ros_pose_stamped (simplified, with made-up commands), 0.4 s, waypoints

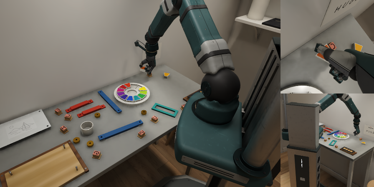R 454 -368 54, 21 56 -80, -28 -75 -60, 0, tips 79 77 81, 23 42 61, 5 40 64. Base. Camera 105 580 672, 29 -75 -60, -92 -38 3
pose: {position: {x: 0.4535, y: -0.3676, z: 0.0544}, orientation: {x: -0.933, y: 0.169, z: -0.058, w: 0.311}}
gripper: {position: 0.0000}
thumb: {thumb_x: 0.0787, thumb_y: 0.0765, thumb_z: 0.0813}
index: {index_x: 0.0225, index_y: 0.0420, index_z: 0.0609}
middle: {middle_x: 0.0054, middle_y: 0.0405, middle_z: 0.0640}
base: {forward: 0.0000, left: 0.0000, turn_left: 0.000}

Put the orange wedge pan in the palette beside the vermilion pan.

pose: {position: {x: 0.4953, y: -0.2911, z: 0.0539}, orientation: {x: -0.848, y: 0.423, z: -0.142, w: 0.287}}
thumb: {thumb_x: 0.0759, thumb_y: 0.0782, thumb_z: 0.0817}
index: {index_x: 0.0224, index_y: 0.0421, index_z: 0.0609}
middle: {middle_x: 0.0054, middle_y: 0.0405, middle_z: 0.0641}
base: {forward: 0.0002, left: 0.0000, turn_left: 0.000}
